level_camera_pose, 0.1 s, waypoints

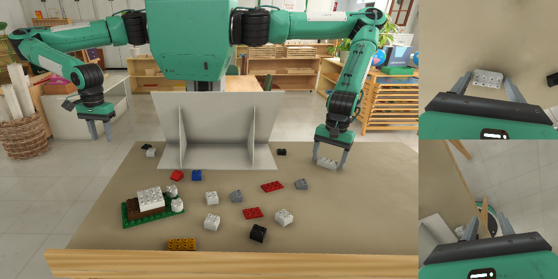R -376 364 751, 0 100 1, -98 0 22, 46. L 408 450 720, -1 100 0, -75 0 66, 78. Base. Camera 1211, -1 45 89, 100 1 0
R406591438500600501402500522046 L602613430499600500425500566078 B500500500

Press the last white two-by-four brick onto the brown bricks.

R406591438500600500402500522046 L602613430499600500425500566048
